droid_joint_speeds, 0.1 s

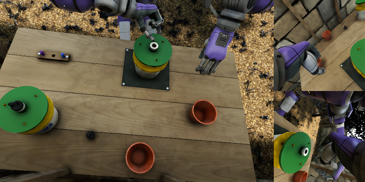R joints 146 68 -100 135 -47 41 84, 383 -55 255, 57 49 -66, -68 74 -3, 17, tips 15 24 124, 15 69 125, 6 43 73, -10 40 66. L joints 136 47 -85 115 80 -72 44, 519 90 240, 0 0 -100, -90 44 0, 44, tips 15 -17 124, 21 -76 125, 4 -76 125, -12 -77 122. Torso joints 356. Base. Camera 781 -251 751, -34 15 -93, 19 98 9

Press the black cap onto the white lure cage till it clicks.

[0.03, -0.01, 0.04, -0.02, 0.03, 0.03, 0.03, 0.83, 0.000, 0.000, 0.000, 0.000, 0.000, 0.000, 0.000, 0.000, 0.000, 0.000, 0.000, 0.000, 0.00, 0.00, 0.00, 0.00, 0.00, 0.00, 0.00, 0.54, 0.000, 0.000, 0.000, 0.000, 0.000, 0.000, 0.000, 0.000, 0.000, 0.000, 0.000, 0.000, 0.000, 0.000, 0.000, 0.00]
